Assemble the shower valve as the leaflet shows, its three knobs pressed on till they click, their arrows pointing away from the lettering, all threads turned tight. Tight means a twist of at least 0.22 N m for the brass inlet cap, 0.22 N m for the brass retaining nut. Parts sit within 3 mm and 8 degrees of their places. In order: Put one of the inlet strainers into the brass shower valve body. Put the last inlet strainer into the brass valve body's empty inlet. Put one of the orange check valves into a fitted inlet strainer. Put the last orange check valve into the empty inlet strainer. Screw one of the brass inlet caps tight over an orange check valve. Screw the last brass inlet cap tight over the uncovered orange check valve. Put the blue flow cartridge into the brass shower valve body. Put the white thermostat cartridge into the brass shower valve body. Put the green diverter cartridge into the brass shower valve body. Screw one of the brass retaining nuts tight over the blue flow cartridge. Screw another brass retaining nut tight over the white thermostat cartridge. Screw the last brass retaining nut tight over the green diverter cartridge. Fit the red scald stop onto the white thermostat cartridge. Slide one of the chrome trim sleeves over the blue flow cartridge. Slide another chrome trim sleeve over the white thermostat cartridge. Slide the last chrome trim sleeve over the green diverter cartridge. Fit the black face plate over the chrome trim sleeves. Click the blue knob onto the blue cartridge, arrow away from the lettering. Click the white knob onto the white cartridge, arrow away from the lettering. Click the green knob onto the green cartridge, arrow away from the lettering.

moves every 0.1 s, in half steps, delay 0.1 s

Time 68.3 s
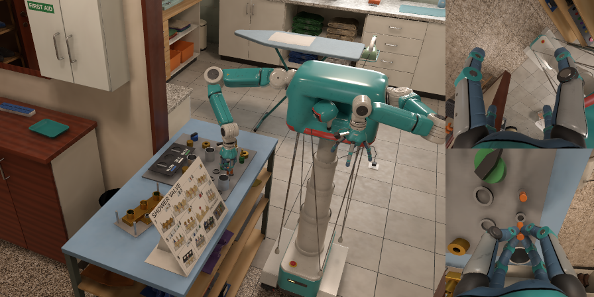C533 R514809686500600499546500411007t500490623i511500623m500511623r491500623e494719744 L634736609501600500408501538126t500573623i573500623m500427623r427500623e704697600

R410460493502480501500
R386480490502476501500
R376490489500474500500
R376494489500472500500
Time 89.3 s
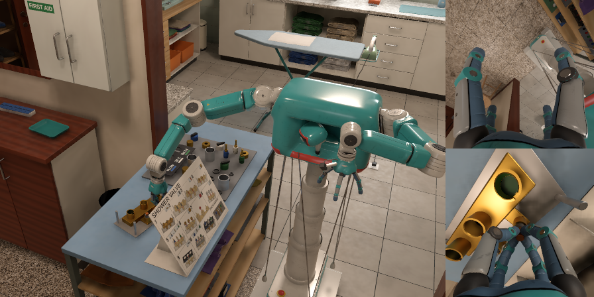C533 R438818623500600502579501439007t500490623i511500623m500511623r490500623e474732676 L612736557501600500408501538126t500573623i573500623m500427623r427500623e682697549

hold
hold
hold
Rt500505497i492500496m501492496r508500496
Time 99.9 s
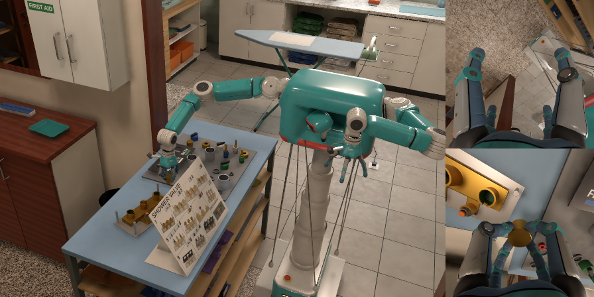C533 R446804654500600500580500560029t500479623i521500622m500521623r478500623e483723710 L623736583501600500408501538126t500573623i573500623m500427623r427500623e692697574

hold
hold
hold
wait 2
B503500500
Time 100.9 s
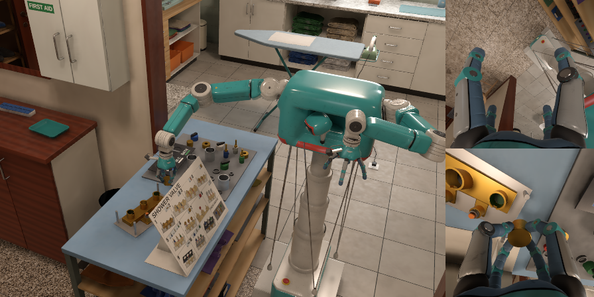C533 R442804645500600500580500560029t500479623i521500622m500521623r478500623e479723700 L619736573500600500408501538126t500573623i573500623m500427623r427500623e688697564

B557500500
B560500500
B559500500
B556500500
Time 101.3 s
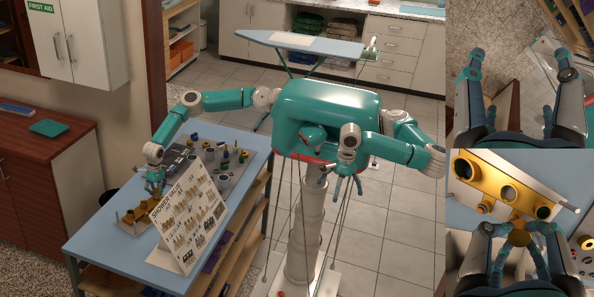C533 R432804621500600500580500560029t500479623i521500622m500521623r478500623e469723677 L609736550501600500408501538126t500573623i573500623m500427623r427500623e678697541

B548500500
B536500501
B523500501
hold
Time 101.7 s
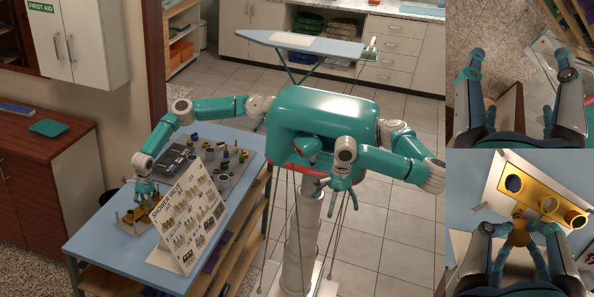C533 R426804606500600500580500560029t500479623i521500622m500521623r478500623e463722663 L602736535501600500408501538126t500573623i573500623m500427623r427500623e672697527

hold
hold
hold
hold
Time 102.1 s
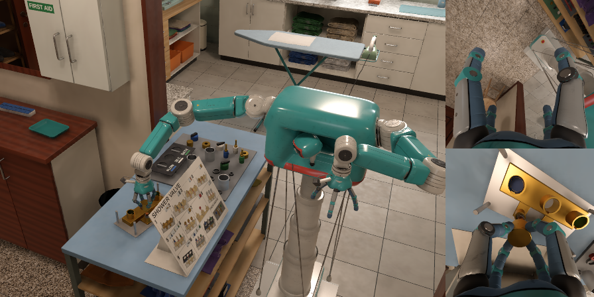C533 R426804606500600500580500560029t500479623i521500622m500521623r478500623e463722662 L602736535500600500408501538126t500573623i573500623m500427623r427500623e672697526

hold
hold
R503514505 B500500500
R505534506498500499500
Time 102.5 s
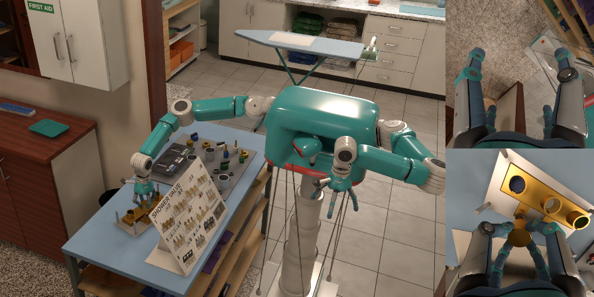C533 R426805606500600500580500560029t500479623i521500622m500521623r478500623e463723662 L603736535500600500408501538126t500573623i573500623m500427623r427500623e672697526

R503544503
R501538502i471499482m499470482r530499482
R501530502
R501522502
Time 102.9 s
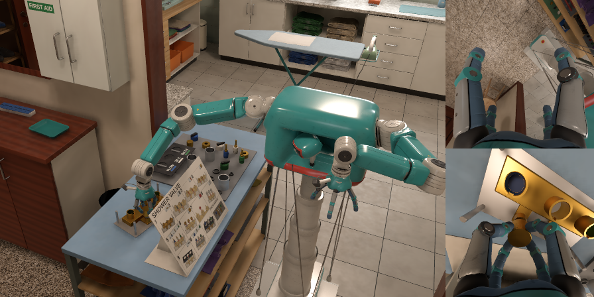C533 R427814607501600499580500560029t500479623i521500622m500521622r478500623e464729660 L602736535501600500408501538126t500573623i573500623m500427623r427500623e672697526

R502520501
R499518502
R499510502
hold
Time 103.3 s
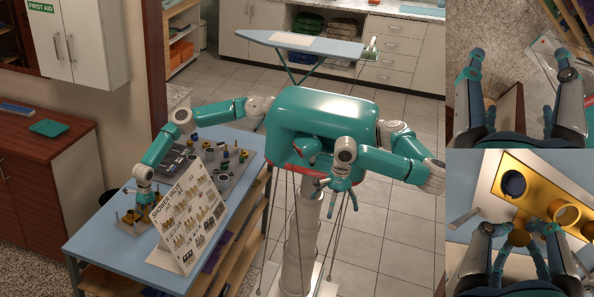C533 R426818607501600499580500560029t500479623i521500622m500521622r478500623e464731659 L603736535500600500408500538126t500573623i573500623m500427623r427500623e672697526

hold
hold
R502500501500512500500t500521489i473499484m499472484r528499484
R501500502500528500500t500520490i474499485m499473485r527499485
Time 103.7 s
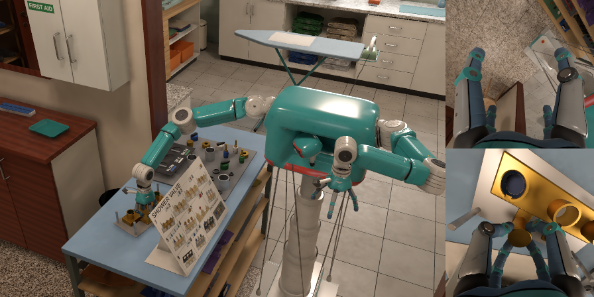C533 R427818607500600499582500557029t500479623i521500622m500521622r478500623e464731659 L602736535500600500408500538126t500573623i573500623m500427623r427500623e672697526

R501500502500560500500t500519490i475499485m499473485r527499485
R502500501500588500500i475499486m499474486r526499486
R502500501501602498500i476499486m499474486r526499486
R501498502499606498500i476499486m499475486r525499486e497496495
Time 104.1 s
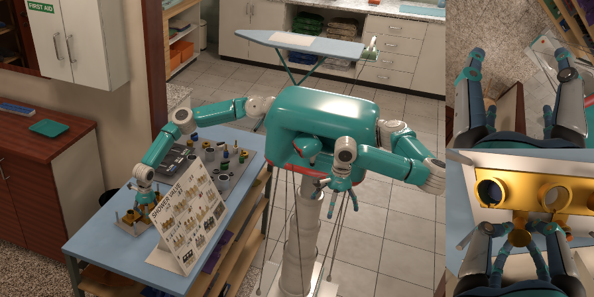C533 R427818607500600499600500504029t500479623i521500622m500521623r478500623e465731660 L602736535501600500408501538126t500573623i573500623m500427623r427500623e672697526

R501498502498608499500t500518491i476499487m499475487r525499487
R502498501500608500500i476499487m499475487r525499487
R500498500501606498500i476499487m499475487r525499487
R500498500499604498500i476499487m499475487r525499487
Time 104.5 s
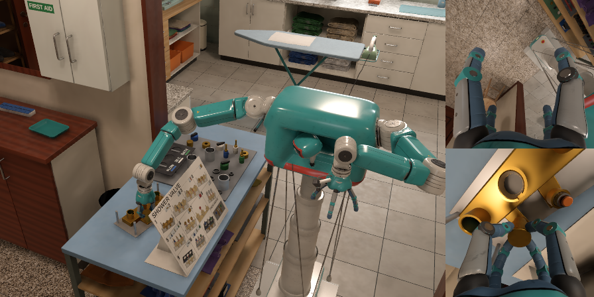C533 R427818607500600499573499431029t500479623i521500622m500521623r478500623e464731659 L602736535501600500408501538126t500573623i573500623m500427623r427500623e672697526

R499498502498604499500i476499487m499475487r525499487
R499498502500606500500i476499487m499475487r525499487
R499498502501606498500i476499487m498475486r525499487e499498496
R499498502499606498500i476499487m498475486r525499487
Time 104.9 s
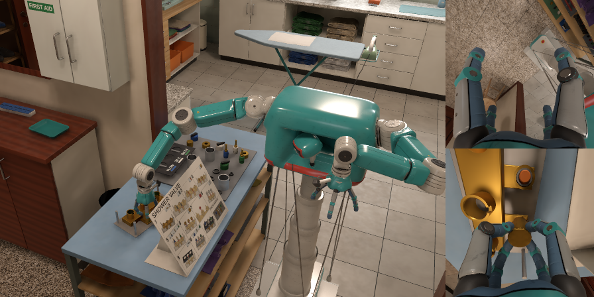C533 R427818607500600499503499400029t500479623i521500622m500521623r478500623e464731659 L602736535501600500408501538126t500573623i573500623m500427623r427500623e672697526

R499498502498606499500i476499487m498475486r525499487
R499498502498604499500i476499487m498475486r525499487
R499498502500604500500i476499487m498475486r525499487
R499498502501606498500i476499487m498475486r525499487e499496496
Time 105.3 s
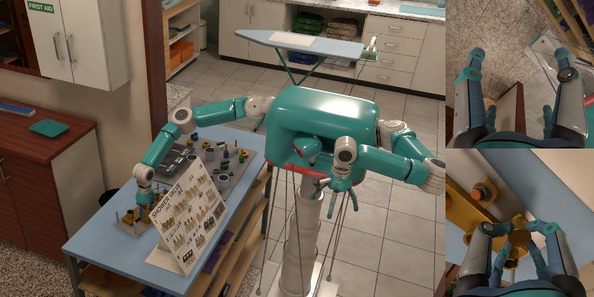C533 R427818607500600499432499427029t500479623i521500622m500521623r478500623e464731659 L602736535501600500408500538126t500573623i573500623m500427623r427500623e672697526

R499498502499606498500i476499487m498475486r525499487
R499498502498604499500i476499487m498475486r525499487
R501498502498604499500i476499487m498475487r525499487
R501498502500606500500i476499487m498475487r524499487
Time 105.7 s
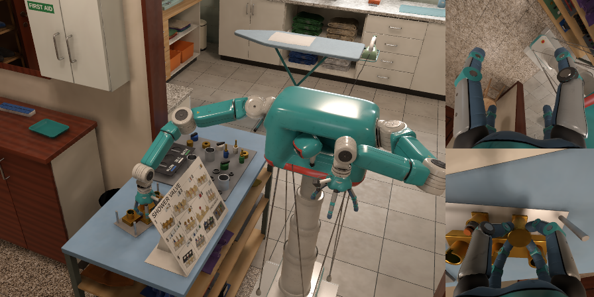C533 R427818607500600499400500496029t500479623i521500622m500521623r478500623e464731659 L602736535501600500408501538126t500573623i573500623m500427623r427500623e672697526

R501498502500606500500i476499486m498475486r524499487
R501498502498606499500i476499486m498475486r524498487e499496498
R501498502498604499500i476499486m498475486r524498487
R501498502498604499500i476499487m498475487r524498488
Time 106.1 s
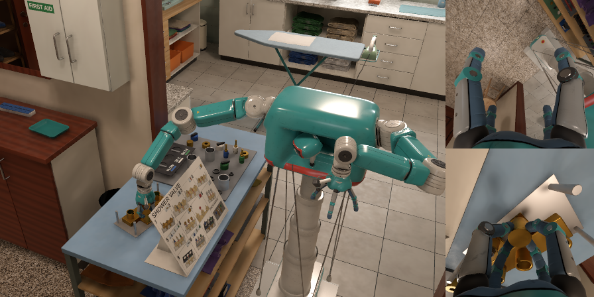C533 R427818607500600499427501568029t500479623i521500622m500521623r478500623e464730659 L602736535501600500408501538126t500573623i573500623m500427623r427500623e672697526

R501498502498606499500i476499487m498475487r524498488
R501498502501598498500i476498487m498475487r524498488
R501498502501562498500i476498486m498475486r524498487
Ri476498486m498475486r524498487
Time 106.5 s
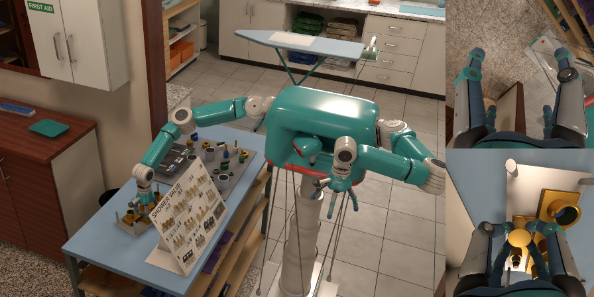C533 R426818607501600499483501599029t500479623i521500622m500521623r478500623e464731659 L602736535501600500408501538126t500573623i573500623m500427623r427500623e672697526

Ri476498486m498475486r524498487
Ri476498487m498475487r524498488
Rt500514494i481499491m499481491r519499492
Rt500505499i493500498m500493498r507500498
R501500502500498500500t500499500i501500500m500501500r499500500
R501500502500488500500t500498500i502500500m500502500r498500500
R501500502500472500500t500497499i503500499m500503499r497500499
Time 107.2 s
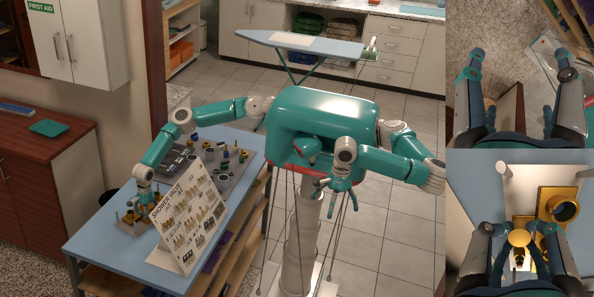C533 R427818607501600499483501599032t500477623i523500623m500523623r477500623e464731659 L602736535501600500408500538126t500573623i573500623m500427623r427500623e672697526

R502500501499438502500t500497500i503500500m500504500r496500500
R500498500499406502500t500495499i505500500m500505500r495500500
R500496500499392502500t500496500e498496499
R500496500500390500500t500498500m500503500
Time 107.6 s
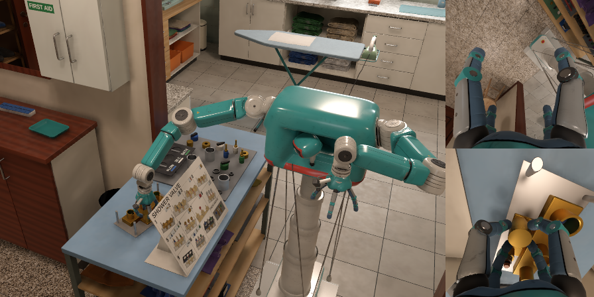C533 R427818607500600499436501577041t500472623i527500623m500527623r473500623e464731659 L602736535501600500408501538126t500573623i573500623m500427623r427500623e672697526

R500496500500388500500
R500496500499388502500
R501498502499388502500
R499496502501388502500
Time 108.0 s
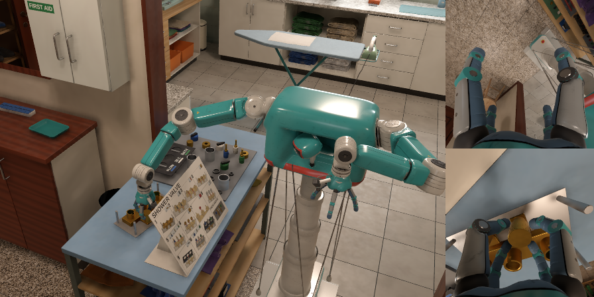C533 R427818607500600499401501515044t500471623i529500623m500529623r471500623e464731659 L602736535501600500408501538126t500573623i573500623m500427623r427500623e672697526

R500498500502388501500e502496494
R502498501500390500500
R500496500499390502500
R501498502501390502500
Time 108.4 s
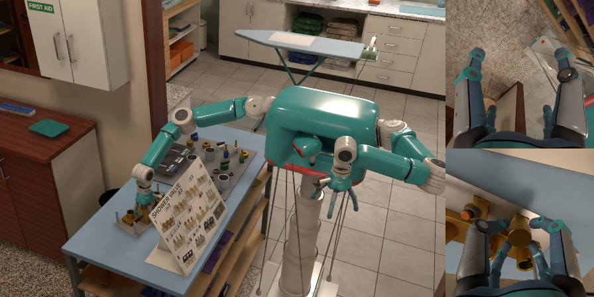C533 R427818606500600499423500437044t500471623i529500623m500529623r471500623e464731659 L602736535501600500408501538126t500573623i573500623m500427623r427500623e672697526

R499498502502388501500
R502498501500388500500
R502496501500388500500
R501496502499388502500e498496501
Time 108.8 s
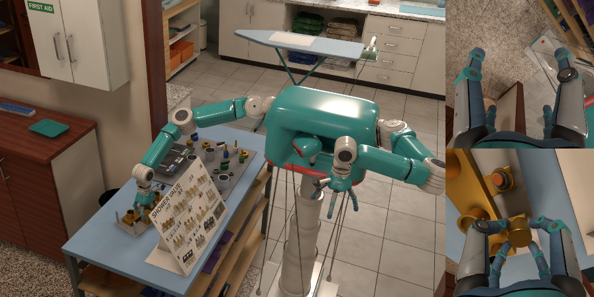C533 R427818606501600499505499400044t500471623i529500623m500529623r471500623e465731659 L602736535501600500408501538126t500573623i573500623m500427623r427500623e672697526

R499498502499390502500
R499498502501390502500
R500498500501390502500
R502498501500388500500
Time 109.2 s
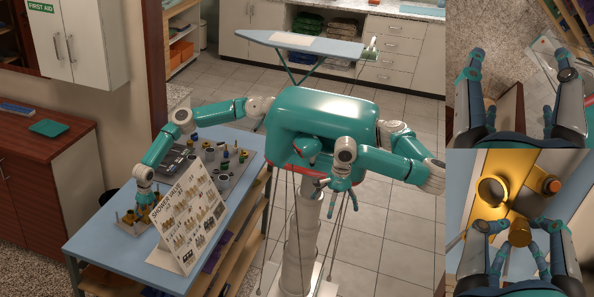C533 R427818607500600499577499436044t500471623i529500623m500529623r471500623e464731659 L602736535501600500408501538126t500573623i573500623m500427623r427500623e672697526

R501496502500388500500
R501496502501388502500t500504500i497500500m500497500r504500500e499496498
R499498502501390502500i496500500m500496500r505500500
R500498500500398500500t500505500m500496500
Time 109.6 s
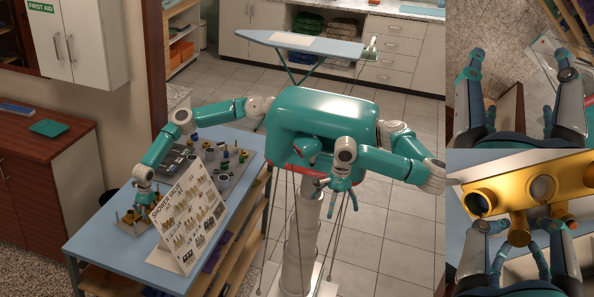C533 R427818607500600499599500514041t500473623i528500623m500528623r473500623e465731659 L602736535501600500408501538126t500573623i573500623m500427623r427500623e672697526

R502498501500434500500t500504500i496500500m500496500r505500500
Rt500504500i496500500m500496500r505500500
Rt500499500i496500500m500496500r505500500
Rt500501500i499500500m500499500r502500500
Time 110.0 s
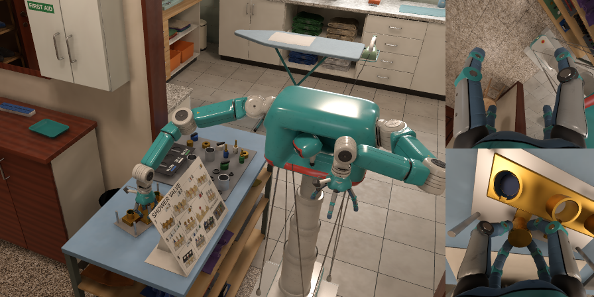C533 R427818606500600499586500551034t500477623i524500623m500524623r477500624e465731659 L602736535501600500408501538126t500573623i573500623m500427623r427500623e672697526

R501498502500512500500t500508497i490500496m500490496r511500495
R499498502500528500500t500516493i481500491m500481491r520500490
R499498502500562500500t500519490i475500486m500475486r526500485
R501496502498594499500t500518491i476500487m500476487
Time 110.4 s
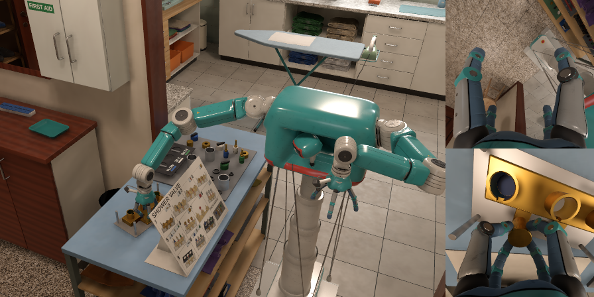C533 R427818606500600499593500537030t500478623i522500622m500522622r478500623e465732659 L602736535501600500408501538126t500573623i573500623m500427623r427500623e672697526

R501496502498608499500t500515493i480500490m500480490r521500489e498494501
R501496502499610498500t500512495i484500493m500484493r518500492
R501496502501612498500
R501496502501612498500t500514494i481500492m500481492r520500490
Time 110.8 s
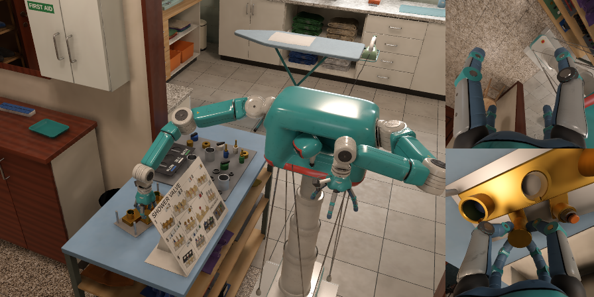C533 R427818607500600499591499459030t500478623i522500622m500522622r478500623e464731659 L602736535501600500408501538126t500573623i573500623m500427623r427500623e672697526

R501496502500612500500t500516493i479500490m500479490r523500488
R501496502498612499500t500514494i481500491m500481491r521500490e498496499
R501496502498612499500t500512494i484500492m500483492r518500491
R501496502499612498500t500513494i483500492m500482491r519500490
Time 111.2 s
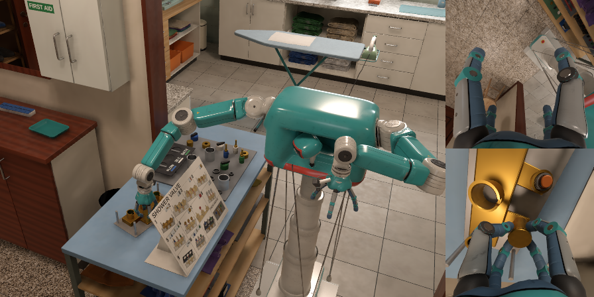C533 R427818607500600499531499405030t500479623i522500622m500522623r478500623e464731659 L602736535501600500408501538126t500573623i573500623m500427623r427500623e672697526

R501496502499612498500t500512494i484500492m500483492r518500491
R501496502501612498500i483500492m500482492r519500491
R502496501500610500500t500514493i480500490m500480490r522500489
R502496501500610500500t500516492i477500488m500477488r524500487e499494498
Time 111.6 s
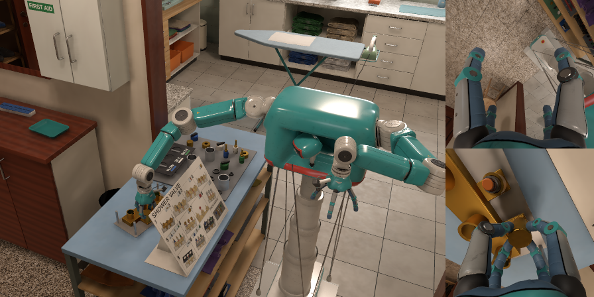C533 R427818607500600499451500413030t500478622i522500622m500522623r478500623e465732659 L602736535501600500408501538126t500573623i573500623m500427623r427500623e672697526

R501494502498612499500t500514493i480500490m500480490r521500489
R499494502498612499500t500512495i482500492m500482492r519500491
R499494502498612499500i484500493m500483492r518500492
R499494502498612499500t500512495
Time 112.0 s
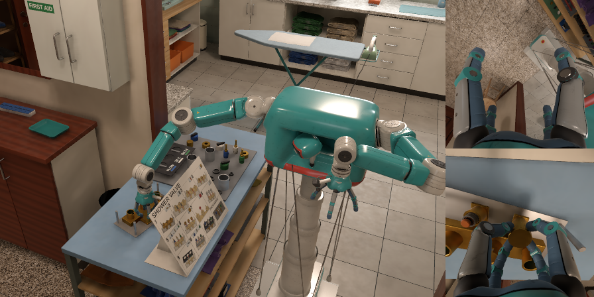C533 R427819607500600499406500467030t500478622i522500622m500522623r479500623e464731659 L602736535501600500408501538126t500573623i573500623m500427623r427500623e672697526

R499496502498612499500
R499496502500612500500e499494496
R499494502501612498500
R499494502498610499500
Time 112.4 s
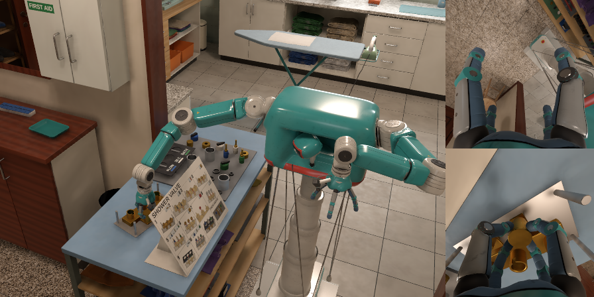C533 R427818607500600499418501557030t500478623i522500623m500522622r478500623e464731659 L602736535501600500408501538126t500573623i573500623m500427623r427500623e672697526

R501494502498612499500t500514494i481499491m500481491r520499490
R499494502500604500500t500512494i483499492m500484492r518499491
R499494502500566500500t500514494i481499491m500481491r520499490
Rt500516492i479499489m500479489r523499488
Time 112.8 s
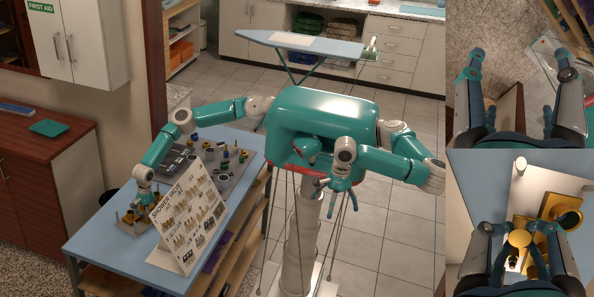C533 R427819607501600499480501598030t500478623i522500622m500522622r478500623e464731659 L602736535501600500408501538126t500573623i573500623m500427623r427500623e672697526

Rt500514494i481499491m500481491r520499490
Rt500516492i479499489m500479489r523499488
Rt500513494i483499492m500483492r519499491
R499496502t500504499i494500498m500494498r507500498
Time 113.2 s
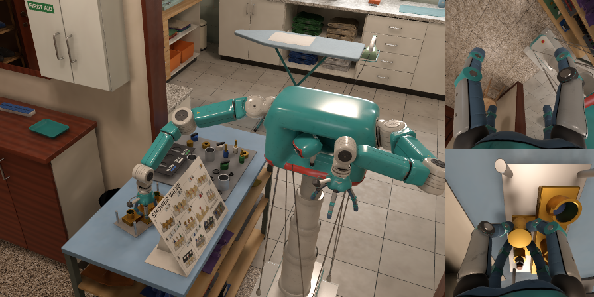C533 R427819607500600499484501599030t500478623i522500622m500522622r478500623e464731659 L602736535501600500408501538126t500573623i573500623m500427623r427500623e672697526

R501496502500498500500t500499500i501500500m500501500r499500500
R501496502500488500500t500498500i502500500m500502500r498500500
R499498502500472500500t500497500i503500500m500503500r497500500
R502498501500438500500t500497500i504500500m500504500r496500500
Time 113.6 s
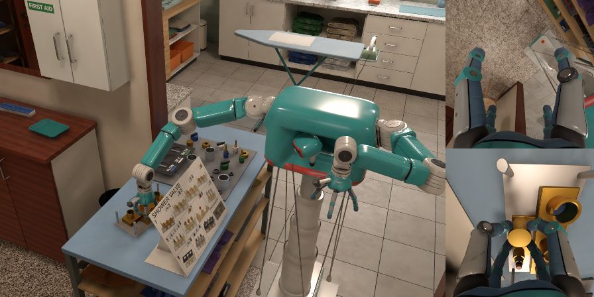C533 R426818607500600499478501598035t500475623i524500623m500524623r476500623e465731659 L602736535501600500408501538126t500573623i573500623m500427623r427500623e672697526

R502498501500406500500t500496499m500504500r495500499e501496498
R502498501499392502500i503500500m500503500
R500496500499388502500t500498500m500502500r498500500
R502498501502388501500
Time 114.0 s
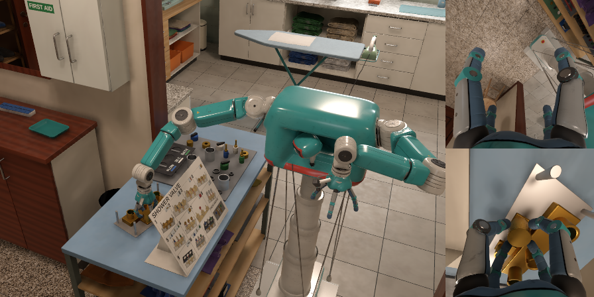C533 R426818607500600499421501561043t500471623i528500623m500528623r471500623e464731659 L602736535501600500408501538126t500573623i573500623m500427623r427500623e672697526

R501498502502390501500
R501498502499390502500m500501500
R501498502499388502500
R500496500500388500500e499496496
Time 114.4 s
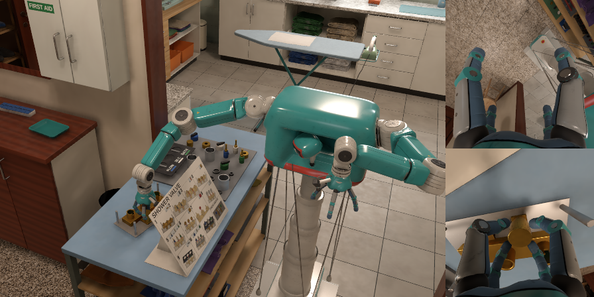C533 R427818607500600499400500494044t500471623i528500623m500528623r471500623e465731659 L602736535501600500408501538126t500573623i573500623m500427623r427500623e672697526

R502498501502388501500
R500496500499390502500
R501498502500390500500
R499498502502388501500
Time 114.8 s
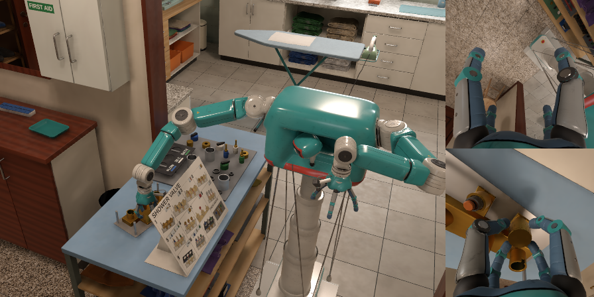C533 R427818607500600499446499416045t500471623i528500623m500529623r471500623e465731659 L602736535501600500408501538126t500573623i573500623m500427623r427500623e672697526

R500498500501388502500
R500496500499390502500
R501496502500388500500e498496499
R501498502500388500500
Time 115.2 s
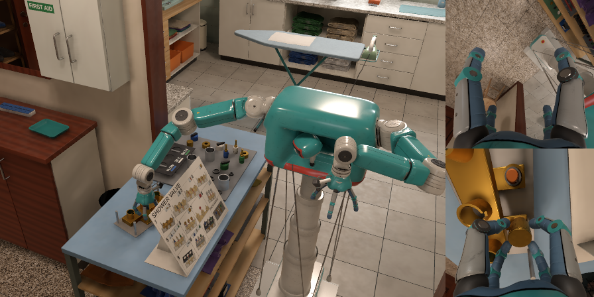C533 R426818606500600499515499401045t500471623i528500623m500529623r471500623e465732659 L602736535501600500408501538126t500573623i573500623m500427623r427500623e672697526

R500498500499390502500
R502498501501390502500
R502496501501388502500
R501496502500388500500
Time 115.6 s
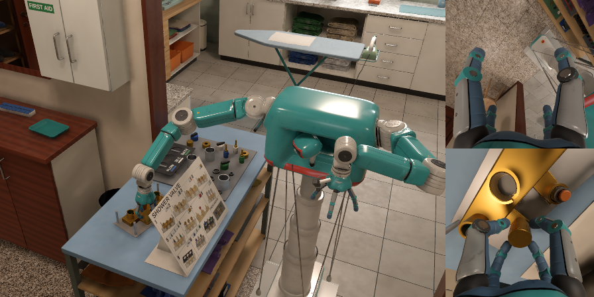C533 R427818607500600499589500454045t500471623i528500623m500529623r471500623e465732659 L602736535501600500408501538126t500573623i573500623m500427623r427500623e672697526

R501498502500390500500t500504500i496500500m500496500r504500500e499496498
R499498502499390502500t500505500r505500500
R500496500499396502500t500505500i496500500m500496500r505500500
R501498502500434500500t500505500i496500500m500496500r505500500
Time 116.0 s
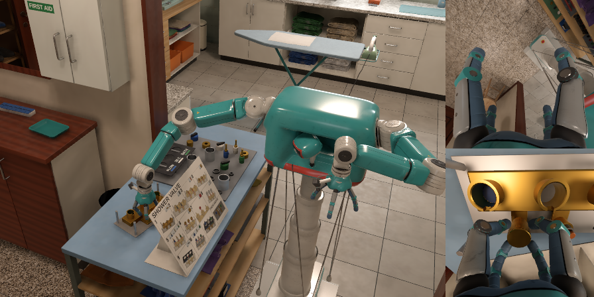C533 R427818607500600499594500533038t500475623i526500623m500526623r474500623e464731659 L602736535501600500408501538126t500573623i573500623m500427623r427500623e672697526

R499498502500476500500t500505500i496500500m500496500r505500500
Rt500500499i496500500m500496500r505500500
R502498501500502500500t500499499i495500500m500495500r500500499
R502498501500512500500t500506498i494500498m500494498r507500497
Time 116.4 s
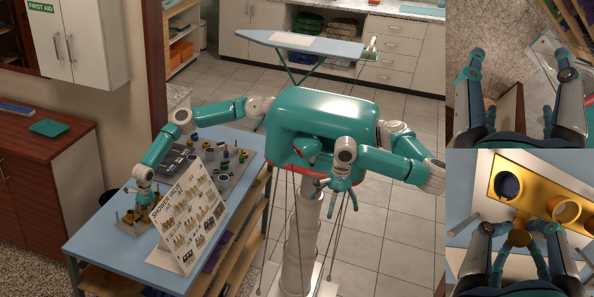C533 R426818607501600499586500551033t500477623i523500623m500523623r477500624e464731659 L602736535501600500408501538126t500573623i573500623m500427623r427500623e672697526

R501498502500528500500t500513496i485500493m500485493r517500492
R500498500500562500500t500515495i482500491m500482491r521500491
R500498500500594500500t500514494
R501496502500608500500r519500491
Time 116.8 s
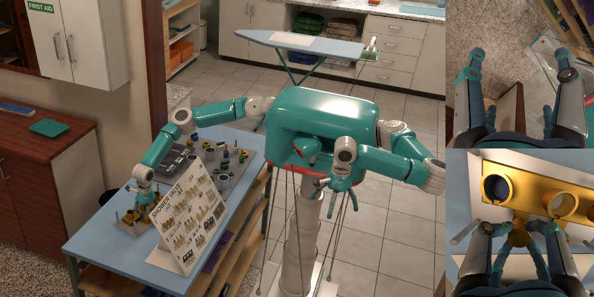C533 R427819607500600499598500520029t500479623i521500623m500521623r478500623e465732659 L602736535501600500408501538126t500573623i573500623m500427623r427500623e672697526

R501496502499610498500e499496498
R499496502499612498500
R499496502500612500500
R501496502500612500500
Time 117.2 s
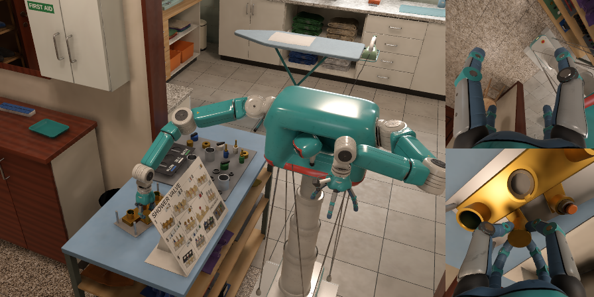C533 R427819607500600499581499442029t500479623i521500623m500522623r478500623e465731659 L602736535501600500408501538126t500573623i573500623m500427623r427500623e672697526

R499496502499612498500
R499496502499612498500
R499496502500612500500t500514493i481501490m500481490r520501490e499494498
R499496502500610500500t500516492i479501489m500479489r522501489
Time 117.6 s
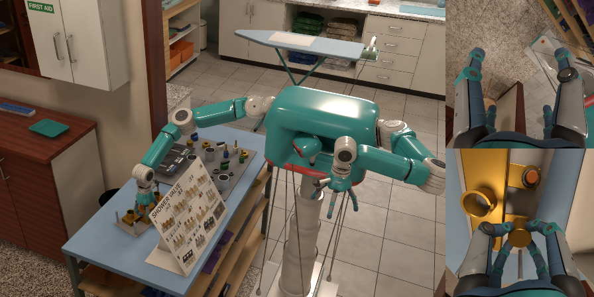C533 R427819607501600499521499402029t500479623i521500623m500522623r478500623e465732659 L602736535501600500408501538126t500573623i573500623m500427623r427500623e672697526

R499496502498612499500t500517491i477501487m500476487r525501487
R499496502498612499500t500518490i476501486m500475486r526501486
R499496502499612498500i476501486r526501486
R499496502499612498500t500518491i476501486r525501486
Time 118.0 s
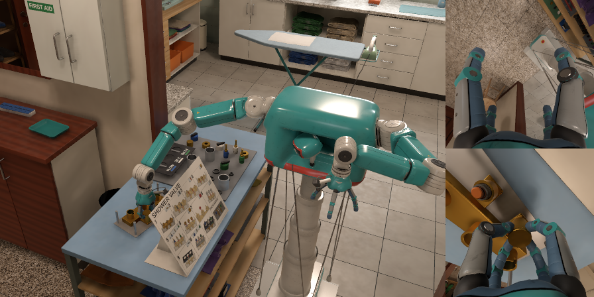C533 R427819607500600499443499418029t500479623i521500623m500521623r479500623e465731659 L602736535501600500408501538126t500573623i573500623m500427623r427500623e672697526

R499496502500610500500i476501486r525501486e500494500
R501496502500610500500i476501486r525501486
R501494502498612499500i476501487r525501487
R501494502498612499500t500516492i479502489m500479489r522502489
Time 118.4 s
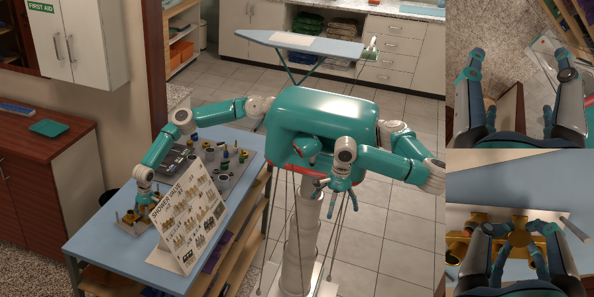C533 R427819607500600499400500497029t500479623i521500623m500521623r479500623e464731659 L602736535501600500408501538126t500573623i573500623m500427623r427500623e672697526

R501494502498612499500t500514494i482502491m500482491r519502491
R501494502498612499500t500516492i479502489m500479489r522502489e497494497
R501496502501610498500t500518491i477502487m501477487r524502487
R501494502501610498500t500519490i475502486m501476486r525502486
